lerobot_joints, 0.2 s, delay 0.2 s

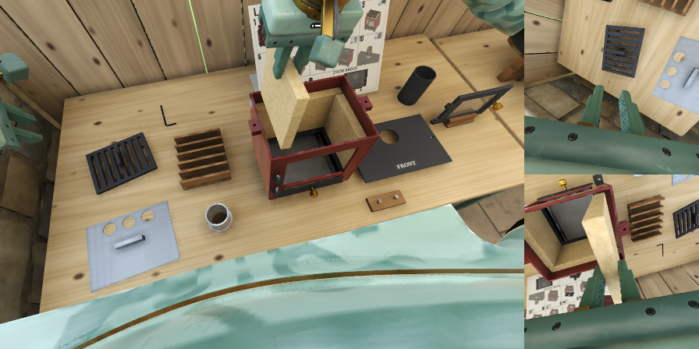R joints 83 41 -64 125 125 -126 124, 410 -134 379, 23 12 -96, -1 99 12, 19. L joints 57 63 -50 126 95 -113 8, 455 306 312, 42 6 -91, -90 -13 -42, 23. Torso joints 399. Base. Head -14 64. Camera 107 -15 655, 43 -11 -90, -25 -97 0
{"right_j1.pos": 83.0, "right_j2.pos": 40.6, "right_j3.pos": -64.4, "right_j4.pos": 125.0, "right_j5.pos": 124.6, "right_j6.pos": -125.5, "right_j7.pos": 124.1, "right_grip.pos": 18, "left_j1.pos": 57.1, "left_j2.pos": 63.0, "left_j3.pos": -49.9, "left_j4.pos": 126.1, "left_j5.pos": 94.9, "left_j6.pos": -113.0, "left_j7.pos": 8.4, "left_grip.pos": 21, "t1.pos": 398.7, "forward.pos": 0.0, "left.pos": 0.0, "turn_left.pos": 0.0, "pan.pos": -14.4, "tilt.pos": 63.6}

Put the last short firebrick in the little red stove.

{"right_j1.pos": 79.8, "right_j2.pos": 40.3, "right_j3.pos": -64.8, "right_j4.pos": 125.0, "right_j5.pos": 119.9, "right_j6.pos": -124.5, "right_j7.pos": 123.1, "right_grip.pos": 0, "left_j1.pos": 57.1, "left_j2.pos": 63.0, "left_j3.pos": -49.9, "left_j4.pos": 126.2, "left_j5.pos": 94.9, "left_j6.pos": -113.0, "left_j7.pos": 8.5, "left_grip.pos": 21, "t1.pos": 398.7, "forward.pos": -0.1, "left.pos": -0.1, "turn_left.pos": 0.0, "pan.pos": -14.4, "tilt.pos": 63.6}
